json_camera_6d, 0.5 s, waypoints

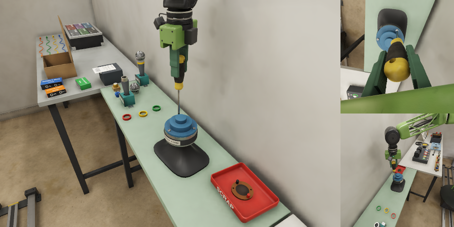R 25 -113 611, 2 82 57, 55 -48 68, 32. Base. Camera 530, -2 -82 -57
{"arm": {"position": [0.025, -0.113, 0.611], "rotation": [-0.836, -0.299, 0.459, 0.548, -0.484, 0.682], "gripper": 0.032}, "base": [0.000, 0.000, 0.000]}

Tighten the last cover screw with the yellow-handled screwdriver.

{"arm": {"position": [0.027, -0.110, 0.612], "rotation": [-0.186, -0.556, 0.810, 0.982, -0.122, 0.142], "gripper": 0.000}, "base": [0.000, 0.000, 0.000]}
